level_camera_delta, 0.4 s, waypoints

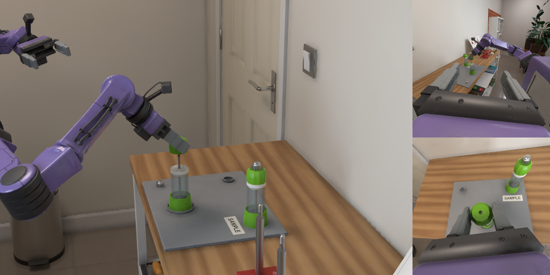R -75 559 1434, 65 71 27, 38 0 -93, 47. L -455 409 1748, 62 7 -78, -77 21 -60, 94. Camera 1630, 0 35 93, 100 1 0

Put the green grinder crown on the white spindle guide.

R500538499500499500490
